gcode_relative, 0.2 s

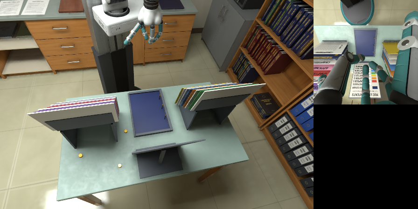R 400 1 483, 0 0 -100, 97 24 0, 18, tips 0 -17 146, 112 -37 129, 10 14 146, -10 14 146, -112 -37 130. Base. Camera 990 -401 978, -43 37 -82, 56 83 8

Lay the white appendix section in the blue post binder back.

G91 G1 X5.1 Y2.2 Z-0.6 A0.0 B-0.3 C-0.5 S18.2
